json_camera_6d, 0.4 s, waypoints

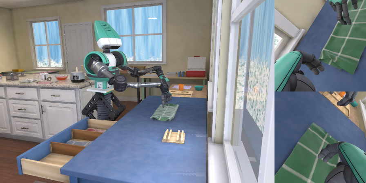R 223 107 1672, 2 97 23, 32 -22 92, 72, tips 15 3 125, 24 91 125, 6 90 125, -10 40 66, -22 39 60. L 252 -17 1931, 2 98 20, -60 -15 79, 48, tips 15 -15 124, 24 -78 125, 7 -78 126, -10 -40 66, -21 -39 59. Base. Camera 1329, -3 -98 -20
{"right": {"position": [0.223, 0.107, 1.672], "rotation": [-0.947, -0.053, 0.317, 0.321, -0.220, 0.921], "gripper": 0.072, "thumb": [0.015, 0.003, 0.125], "index": [0.024, 0.091, 0.125], "middle": [0.006, 0.090, 0.125], "ring": [-0.010, 0.040, 0.066], "little": [-0.022, 0.039, 0.060]}, "left": {"position": [0.252, -0.017, 1.931], "rotation": [-0.802, 0.138, -0.581, -0.597, -0.152, 0.788], "gripper": 0.048, "thumb": [0.015, -0.015, 0.124], "index": [0.024, -0.078, 0.125], "middle": [0.007, -0.078, 0.126], "ring": [-0.010, -0.040, 0.066], "little": [-0.021, -0.039, 0.059]}, "base": [0.000, 0.000, 0.000]}

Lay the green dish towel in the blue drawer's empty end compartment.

{"right": {"position": [0.235, 0.153, 1.674], "rotation": [-0.945, -0.053, 0.321, 0.325, -0.220, 0.920], "gripper": 0.072, "thumb": [0.015, 0.002, 0.124], "index": [0.024, 0.091, 0.125], "middle": [0.006, 0.090, 0.125], "ring": [-0.010, 0.040, 0.066], "little": [-0.021, 0.039, 0.060]}, "left": {"position": [0.252, -0.017, 1.931], "rotation": [-0.802, 0.137, -0.582, -0.598, -0.154, 0.787], "gripper": 0.048, "thumb": [0.015, -0.015, 0.125], "index": [0.024, -0.078, 0.125], "middle": [0.007, -0.079, 0.126], "ring": [-0.010, -0.040, 0.065], "little": [-0.021, -0.039, 0.059]}, "base": [0.000, 0.000, 0.000]}
